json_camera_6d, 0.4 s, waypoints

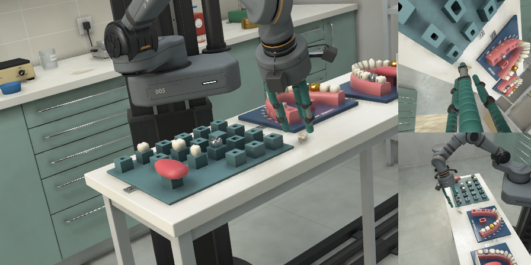R 215 -24 1109, 30 70 64, -60 -38 70, 44. Base. Camera 390, -14 -94 -32
{"arm": {"position": [0.215, -0.024, 1.109], "rotation": [-0.739, 0.601, -0.304, -0.601, -0.384, 0.701], "gripper": 0.044}, "base": [0.000, 0.000, 0.000]}

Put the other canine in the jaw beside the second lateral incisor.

{"arm": {"position": [0.219, -0.024, 1.117], "rotation": [-0.649, 0.727, -0.222, -0.684, -0.432, 0.587], "gripper": 0.038}, "base": [0.000, 0.000, 0.001]}
